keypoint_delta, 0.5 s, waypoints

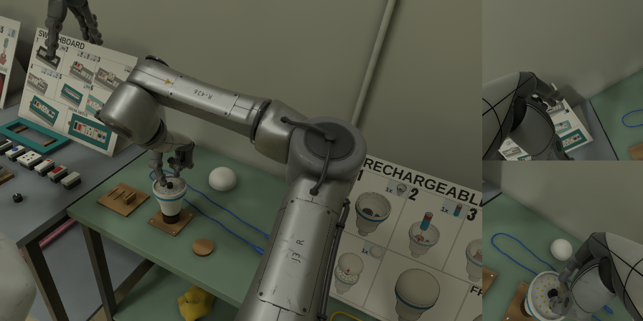R -120 513 620, -2 100 -3, 59 4 81, 13, tips 15 30 134, 16 71 136, 7 47 79, -11 44 71. L -328 275 742, 0 100 0, -37 0 -93, 104, tips 9 10 133, 25 -112 135, 6 -113 135, -11 -113 131. Base. Camera 651, 5 59 80, 100 -8 0

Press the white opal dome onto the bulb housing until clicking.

R558484574491501477514501531t497480500i500520500m500500501r500500501 L500500500 B500500500
